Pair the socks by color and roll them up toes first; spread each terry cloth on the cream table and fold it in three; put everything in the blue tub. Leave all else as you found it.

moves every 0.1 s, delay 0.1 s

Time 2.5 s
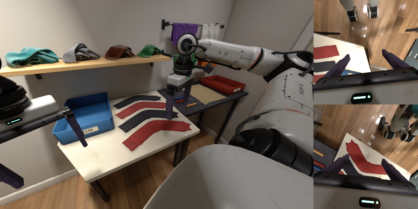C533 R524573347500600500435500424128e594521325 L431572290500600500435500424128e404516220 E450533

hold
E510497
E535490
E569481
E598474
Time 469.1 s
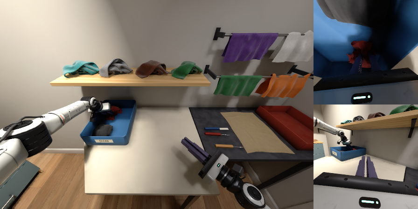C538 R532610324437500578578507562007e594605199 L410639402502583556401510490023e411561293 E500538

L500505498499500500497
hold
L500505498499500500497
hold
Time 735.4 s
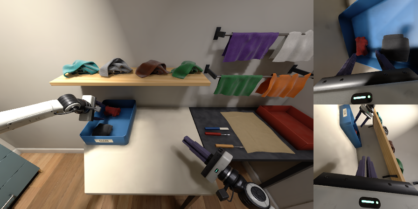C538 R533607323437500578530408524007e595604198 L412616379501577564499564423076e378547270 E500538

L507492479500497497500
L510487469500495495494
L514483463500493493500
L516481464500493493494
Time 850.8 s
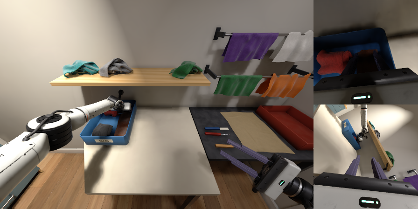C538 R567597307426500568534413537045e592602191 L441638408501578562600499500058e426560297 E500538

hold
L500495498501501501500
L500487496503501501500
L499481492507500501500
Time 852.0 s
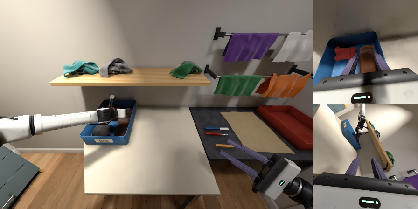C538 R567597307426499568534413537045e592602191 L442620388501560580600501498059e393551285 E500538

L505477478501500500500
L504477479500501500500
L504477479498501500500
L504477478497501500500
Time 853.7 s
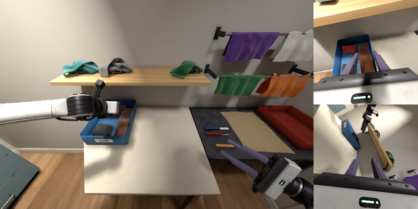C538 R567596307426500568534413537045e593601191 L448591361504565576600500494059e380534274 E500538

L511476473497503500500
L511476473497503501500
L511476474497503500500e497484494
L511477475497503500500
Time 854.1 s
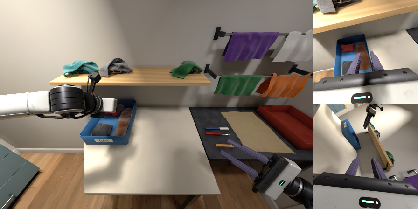C538 R567596307426500568534413537045e593601191 L452581350507568573599501489037e379529271 E500538

L509481479498503500500
L507487485498502500500
L503493493499501500500
hold
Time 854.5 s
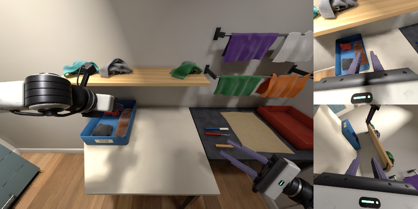C538 R567597307426499568534413537045e592602191 L456573340510571570599500485037e378525269 E500538

hold
hold
hold
L507493501
L515485502501501500500
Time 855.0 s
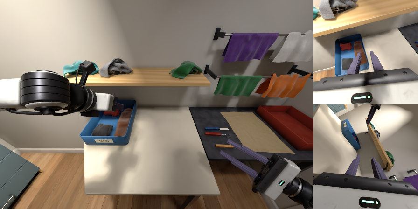C538 R567597307426500568534413537045e592602191 L457572340511571570599500485037e378525269 E500538

L523476504
L528471506502502500500
L531470508502502500500e523480517
L532472509502502499500e525480516
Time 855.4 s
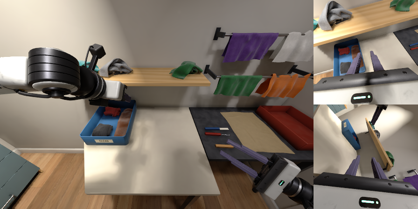C538 R567597307426500568534413537045e592602191 L467561342512569571598500483037e385519275 E500538

L532474510503502499500e526483515
L531478511503502499500
L531482512503502499500
L532487513
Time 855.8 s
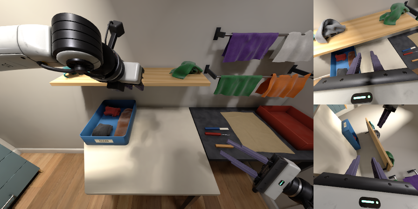C538 R567597307426500568534413537045e592602191 L482550347515566573598500480037e396511282 E500538

L532492514502501500500
L532496515502500500500
L532498516502499499500
L533499518502499499500e535495511
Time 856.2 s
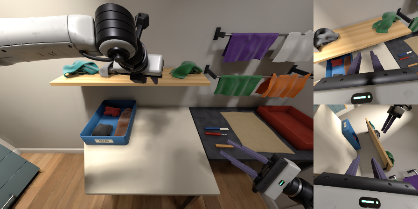C538 R567597307426500568534413537045e592602191 L496547353515565575598500480037e410509289 E500538

L534499521502498500500
L534499522502498500500
L534500524502498499500
L532499525502498499500
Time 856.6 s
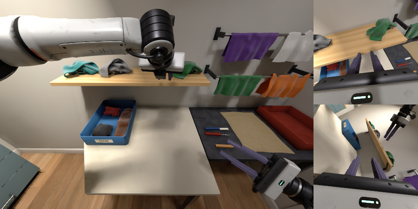C538 R567597307426500568534413537045e592602191 L511547362513563576599500483037e427508294 E500538

L530499526502498500500
L529500527502498500500
L526502528502499499500
L522504528502499499500
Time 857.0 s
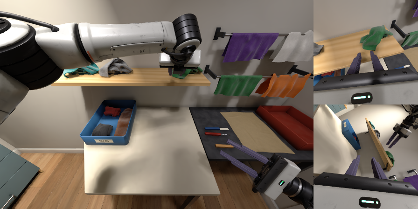C538 R567597307426500568534413537045e592602191 L524547374511562578599500486037e445510296 E500538

L516506524
L511508517
L505505510
hold
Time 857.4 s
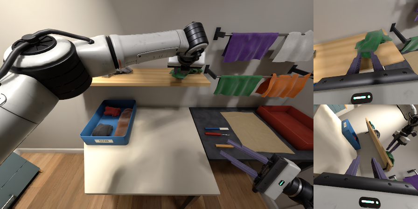C538 R567597307426500568534413537045e592602191 L531550383510561579599500487037e457515295 E500538

hold
hold
L500502503
L500503506
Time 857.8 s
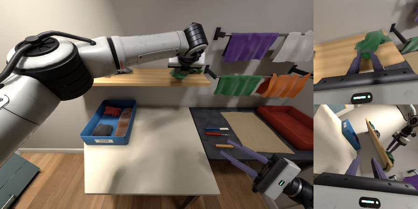C538 R567597307426500568534413537045e592602191 L531550383510560579599500487037e458516295 E500538

L501504508
L502505509
L502508508
L501509507501500500497
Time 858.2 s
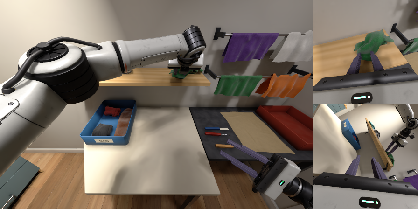C538 R567597307426500568534413537045e592602191 L532552387510561579599500487037e460517295 E500538

L501508505501500500496
L501506503500500500509
hold
hold
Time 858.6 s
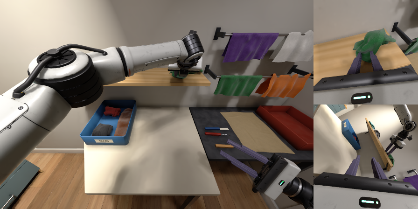C538 R567597307426500568534413537045e592602191 L532555389510560579599500487033e461520296 E500538

L500501500
hold
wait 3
L500502500
L500503500
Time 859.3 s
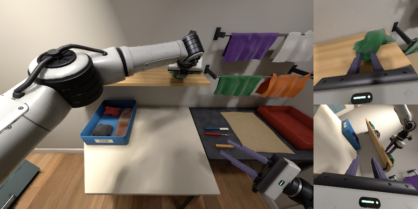C538 R567597307426500568534413537045e592602191 L532555389510560579599500487035e461520296 E500538

hold
L500504501
hold
L500504500
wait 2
L500505500499500500497
hold
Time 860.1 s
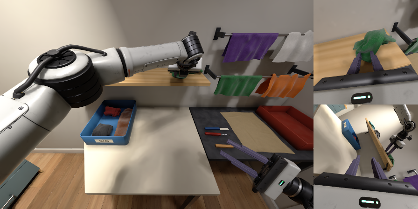C538 R567597307426500568534413537045e592602191 L532555389511559580599500487035e461520296 E500538

hold
L500505501499500501496
hold
L500505500499500500497
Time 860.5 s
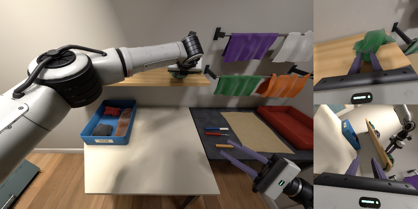C538 R567597307426499568534413536045e592602191 L532555389511559580599500487032e461520296 E500538

L500506501
L500506501499500501497
hold
L499506500498500501497
